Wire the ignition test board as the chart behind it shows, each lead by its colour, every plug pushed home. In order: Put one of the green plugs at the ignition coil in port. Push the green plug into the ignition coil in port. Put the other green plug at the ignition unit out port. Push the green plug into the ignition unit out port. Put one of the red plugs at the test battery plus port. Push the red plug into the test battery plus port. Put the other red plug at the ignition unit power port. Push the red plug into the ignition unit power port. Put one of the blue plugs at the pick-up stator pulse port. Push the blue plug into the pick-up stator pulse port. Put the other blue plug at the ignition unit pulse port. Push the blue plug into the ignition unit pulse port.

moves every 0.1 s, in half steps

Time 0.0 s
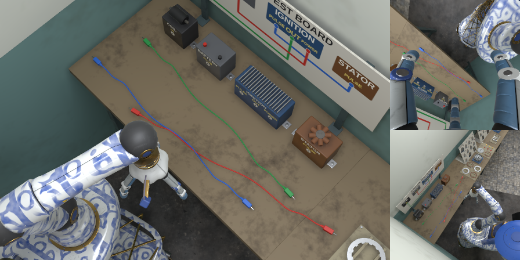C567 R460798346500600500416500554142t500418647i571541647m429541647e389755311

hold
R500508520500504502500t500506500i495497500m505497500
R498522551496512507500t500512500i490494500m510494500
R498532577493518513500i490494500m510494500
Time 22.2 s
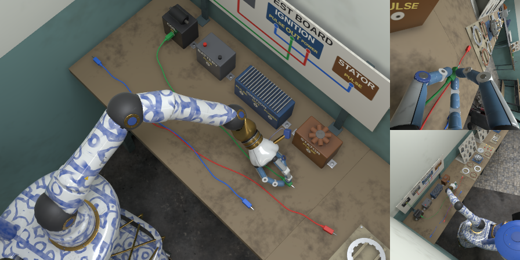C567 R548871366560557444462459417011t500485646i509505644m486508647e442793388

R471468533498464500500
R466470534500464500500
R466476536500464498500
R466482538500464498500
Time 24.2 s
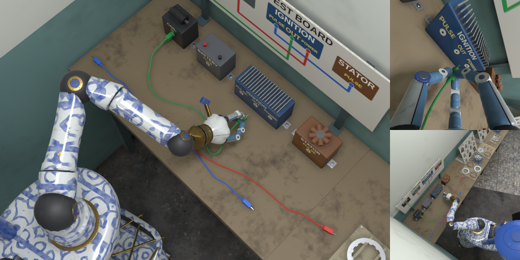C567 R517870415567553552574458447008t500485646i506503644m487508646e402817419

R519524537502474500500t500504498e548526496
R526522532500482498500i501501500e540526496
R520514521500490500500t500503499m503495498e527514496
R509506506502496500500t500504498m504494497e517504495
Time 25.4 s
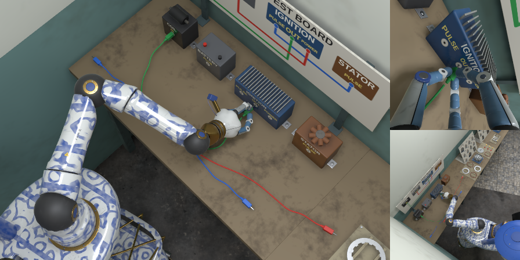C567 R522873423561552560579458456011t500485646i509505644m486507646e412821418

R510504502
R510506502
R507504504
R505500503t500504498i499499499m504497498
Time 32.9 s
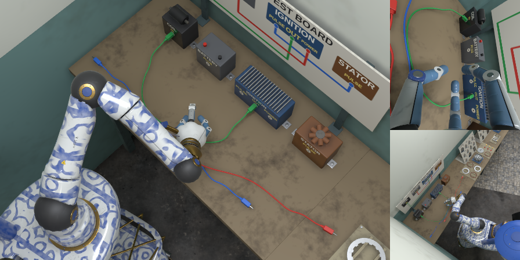C567 R479859414501553585587457526031t500476647i520512647m480512646e418792404

R434502505498460502500e503452464
R433504507496458501500e501454464
R435510509496458501500e501460465
R435514509496460499500e501464467
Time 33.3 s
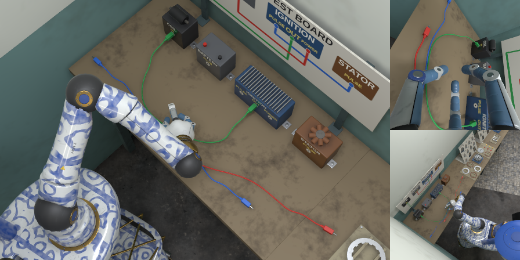C567 R464861415477554581575458550031t500476647i520512647m480512646e418783397

R437516509496460499500e502470470
R439520510496460499500e501486484
R440528512498460500500e501508506
R444534513498460500500e500520518
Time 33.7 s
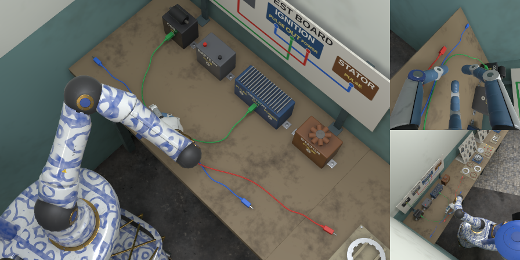C567 R450866417455556570557458571031t500476647i520512647m480512646e418780394

R452540515496462499500e508516512
R463544513496466499500e512518511
R473544513498474500500
R481540510500482500500
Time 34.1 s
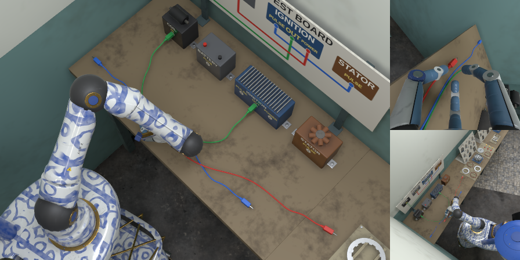C567 R442876420441557557540459582031t500476647i520512647m480512646e420784397

R489524506500490500500
R496510501
R500502500
hold
R500500500
hold
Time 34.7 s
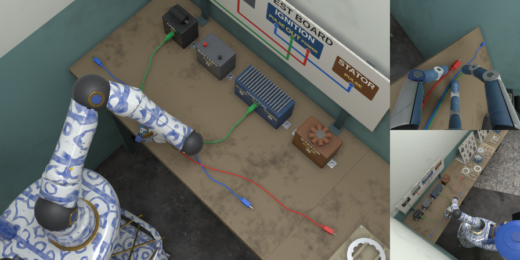C567 R441878420439557555537459583031t500476647i520512647m480512646e421787399

R498500502
R492502511500502500500
R484506519500504500500
R477508524498506500500
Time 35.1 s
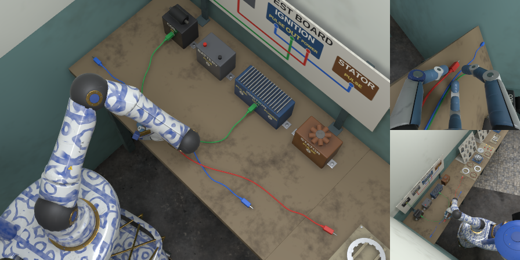C567 R439879423440557556539459583031t500476647i520512647m480512646e420786399

R476510526500508500500
R479514522500508498500
R484516517500506498500t500503500i498499500m501499501
R487514512t500505500i496497500m506496501e491510512
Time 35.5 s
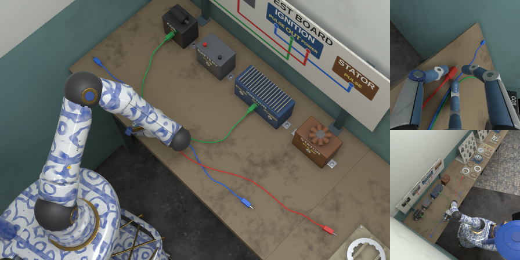C567 R435882427443558559542459581031t500477647i520512647m480512646e416786400

R492514509m508495500
R497510505t500505500i496497500m505497500
R500504502t500505500i496498500m504498499
R500502498t500502499i497499499m503498499
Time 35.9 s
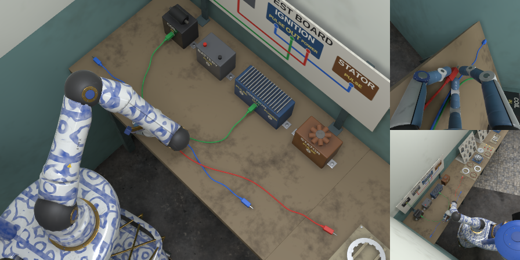C567 R434884428444558559542459581017t500484647i515508647m486509647e416788402

R500504500t500508496i489494494m512493494
R500506500t500514492i482489489m520488488
R500506500t500515492i482490489m519487487
R500496500t500514493i489494493
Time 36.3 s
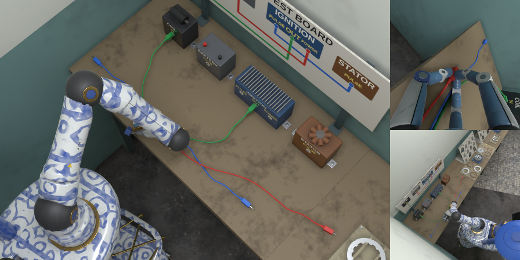C567 R434885428444558559542459581006t500486645i506504642m491509645e416788402

R500484500t500512494i490494494m515487489
R500474500t500510496i494496497m512489492
R500468500t500507497i498499499m509491494
R500472500
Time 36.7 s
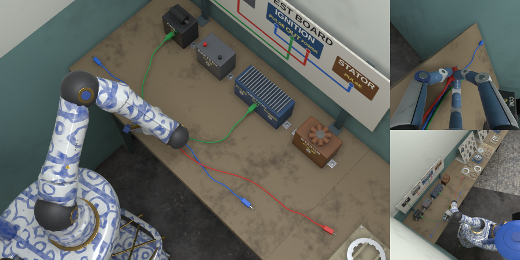C567 R434879428444558559542459581005t500486645i505503641m491509645e414784400

R500478500t500507497i499500500m508491495
R500488500500500502500t500506497i500500501m507492495
Rt500505498i501500501m506492496
Ri501501500
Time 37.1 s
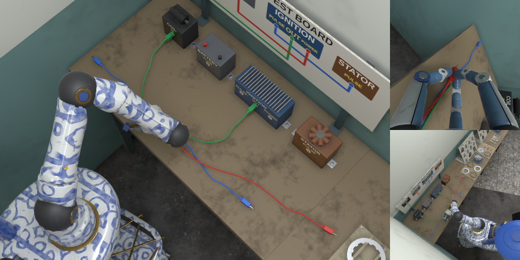C567 R434877428443558559543459581006t500485646i505503642m491509646e413782398

Rt500504498i501501500m505493497
Rm504494497
R502498500500502500500i502501501
R506484501500512500500t500505498i501501501
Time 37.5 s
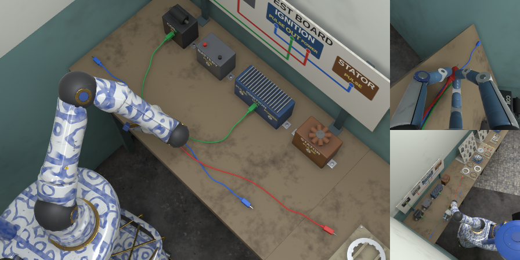C567 R435877429444558560544459580008t500485646i507504642m492509645e413782398

R511468504502522500500t500506498i500500501m504493497e481474482
R519460508502530500500t500507497i499499499m505493496e476468477
R524458513502536502500i498499499m505492496e476464470
R530462514504538503500t500506497e476464470
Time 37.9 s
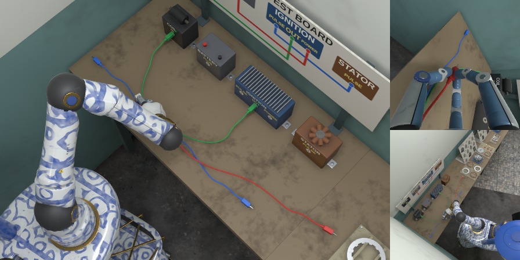C567 R439868431459556572562459567007t500485646i506504642m492509645e409776393

R532466515504538501500i500500501m504493497e477470473
R535472519504538501500
R538478522504538501500
R542486523502538500500i499499499m505492496
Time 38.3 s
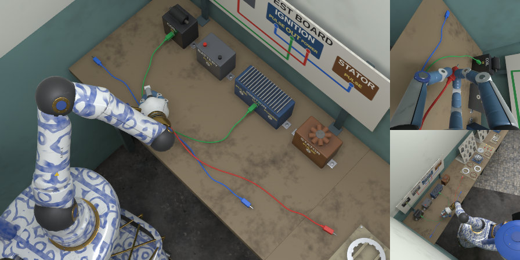C567 R448863436481554582578458546007t500485646i507504643m492509645e405770388

R545490522502540500500i499500499m504492497
R542496523502540498500t500505498i500500499
R542500523504538499500i501501500m503493497
R542504525504538499500
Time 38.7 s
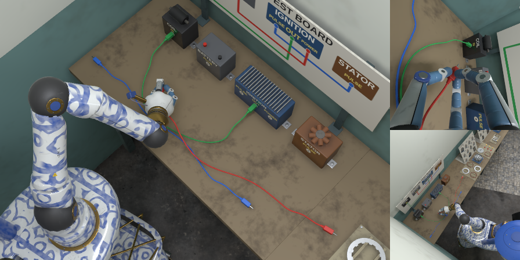C567 R457862440501552585587458525007t500485646i507504643m492509646e401769387

R542506525502540498500i500500501m504493497e474508517
R540510525502540498500t500506497i499499500m504492497
R539512527502540498500t500507497i498499499
R539516527503538496500t500506497i499500499
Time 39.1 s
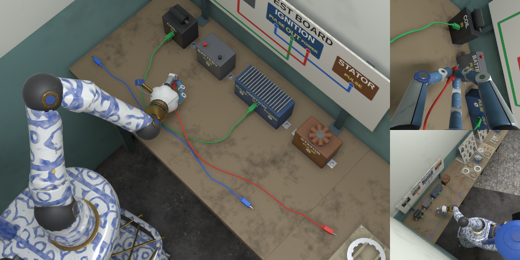C567 R468864447528550582590457495007t500485646i506503643m492509646e396771391

R537516528503538496500t500506498
R537518528503540496500t500505498i501501501m503493497
R537522528503540496500
R535524530501540496500e454552546
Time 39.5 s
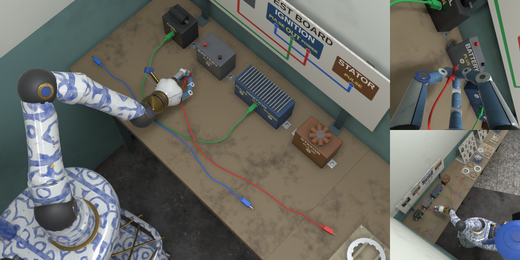C567 R475867452548548573586457472007t500485646i507504643m491509646e390777398

R533526529500538498500m502493498e419592567
R530520531503530496500t500504498i501501500e418606569
R530514535503520495500i502501500m501494498e447590550
R522510523501510496500e473560529
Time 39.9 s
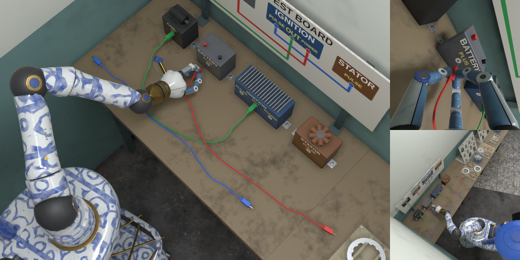C567 R483872458564547561577456453009t500485646i508505643m491509646e377794410

R510506510t500505498m502494498e482536517
R501502504500502500500t500507497i498499499m505493496e488518508
R500502500500502500500t500508496i496497498m507492495e495508503
hold
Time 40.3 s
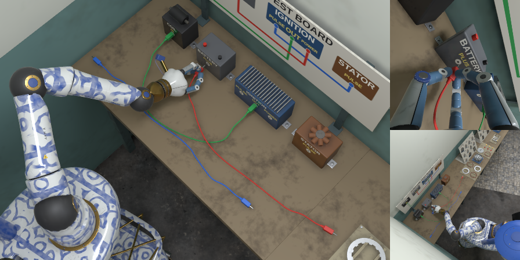C567 R484873459565547560576456452007t500485646i506504642m491509645e375799412

hold
Rt500507497m506491496
R502502502i499500500
R504504509e499514506
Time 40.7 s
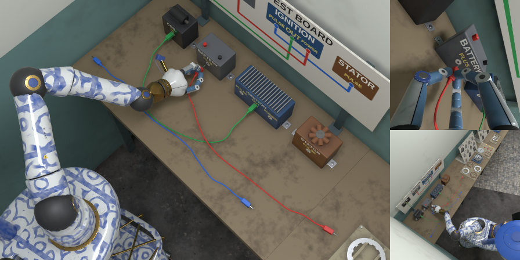C567 R484873460565547560576456452006t500485646i506503642m491509646e375799412

R508506512e498522510
R509506508t500506497i500501500m505491496e500522510
R509506504i501501501e502518509
R510506502t500505498m504492497
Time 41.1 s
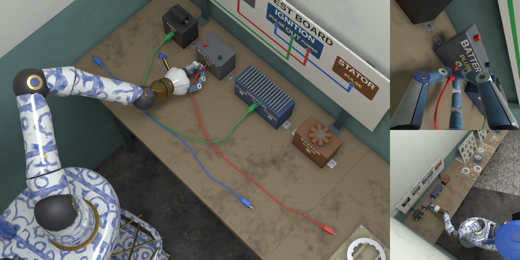C567 R486874461565547560576456452007t500485646i506504643m491509646e375803414

R507502504
R505498505e500508502
R503496505t500509496i497498498m508490495e495510503
R503496505t500513494i492495495m512488491e498506502
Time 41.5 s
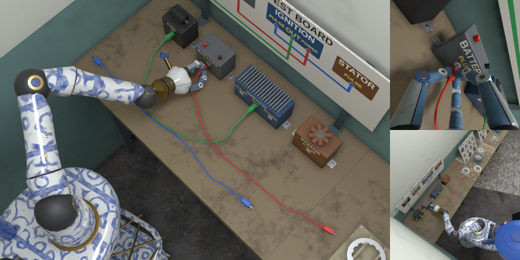C567 R487874462565547560576456452006t500485646i505503643m492509646e375805415

R503496505e502500500
R505498507m513488491
R506498509m512488491
R506498511i495497497m512488492
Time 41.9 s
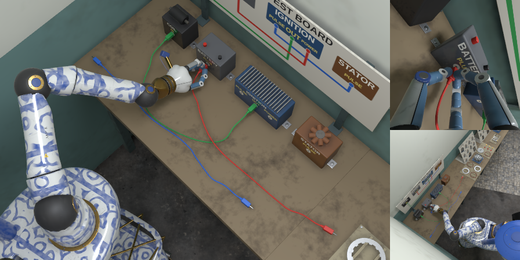C567 R487874463565547560576456452005t500486646i504502642m492509646e376805415

R506498509
R505500507i496498498m511488492
R507504506
R507506504
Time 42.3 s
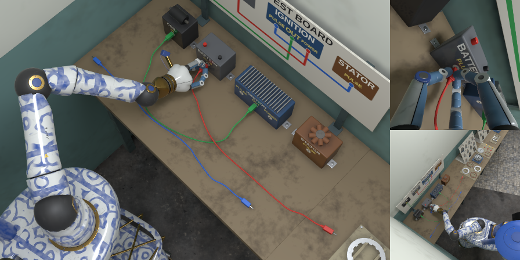C567 R488874463565547560576456452005t500486646i504502642m492509646e376805415

R505504503t500511495i498498499
R504502503
R502500502
hold
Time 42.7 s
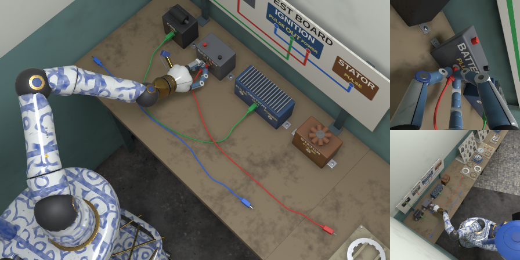C567 R488874463565547560576456452005t500486646i504502642m492509646e376805415

hold
Rt500509496i498499499m509491494
Rt500503499i499500500m503496498
Rt500499500i501500500m499500500
Rt500499500i501501500m499500500
Rt500498500i502501500m499501500
